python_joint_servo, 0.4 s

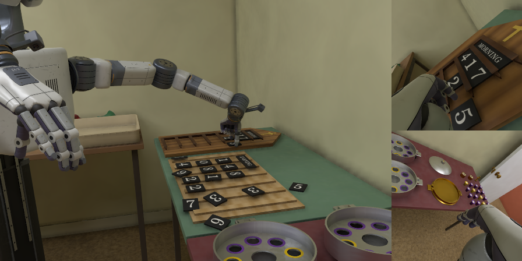R joints 63 66 -30 114 -111 97 -146, 516 -353 323, 0 0 -100, 100 0 0, 96, tips 15 -12 123, 21 106 124, 4 106 125, -13 107 122, -28 104 102. L joints 77 70 -104 58 60 -87 123, 417 737 36, -8 11 -99, 59 -80 -14, 38, tips 15 -10 125, 15 -84 126, 6 -43 74, -10 -40 66, -22 -39 59. Torso joints 681. Base. Camera 959 -744 488, -43 87 -25, 90 43 -5
right.servo_j([1.097, 1.147, -0.527, 1.987, -1.936, 1.688, -2.544])
right.gripper.move(0.096)
right.move_thumb(0.015, -0.012, 0.123)
right.move_index(0.021, 0.106, 0.124)
right.move_middle(0.004, 0.106, 0.125)
right.move_ring(-0.013, 0.107, 0.122)
right.move_little(-0.028, 0.104, 0.102)
left.servo_j([1.346, 1.214, -1.823, 1.015, 1.049, -1.526, 2.154])
left.gripper.move(0.038)
left.move_thumb(0.015, -0.010, 0.125)
left.move_index(0.015, -0.084, 0.126)
left.move_middle(0.006, -0.043, 0.074)
left.move_ring(-0.010, -0.040, 0.066)
left.move_little(-0.022, -0.039, 0.059)
torso.move(0.681)
base.move(0.000, 0.000, 0.000)

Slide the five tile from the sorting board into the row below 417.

left.servo_j([1.349, 1.274, -1.876, 0.929, 1.075, -1.412, 2.053])
left.move_middle(0.006, -0.043, 0.075)
